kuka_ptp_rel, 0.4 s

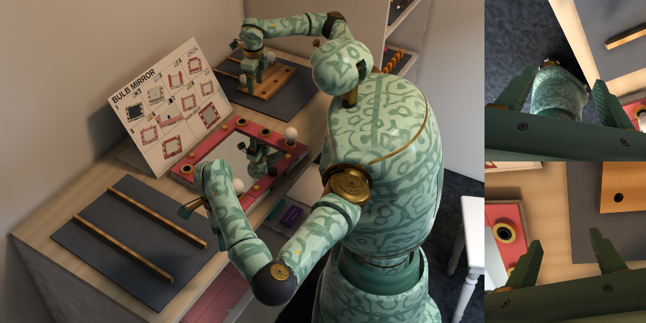R joints 117 72 -90 109 -125 121 8, 487 -378 904, -1 1 -100, -21 -98 -1, 59. L joints 121 73 -87 127 146 -124 -52, 425 314 930, 1 0 -100, 49 -87 1, 72. Torso joints 172. Base. Camera 97 1177 2029, 21 -70 -68, -97 -24 -5

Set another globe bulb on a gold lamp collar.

R: PTP_REL {A1 2.45, A2 -1.61, A3 -5.62, A4 -19.78, A5 -0.10, A6 -2.94, A7 -52.59}
L: PTP_REL {A1 0.02, A2 0.06, A3 0.01, A4 0.05, A5 0.02, A6 0.00, A7 0.00}
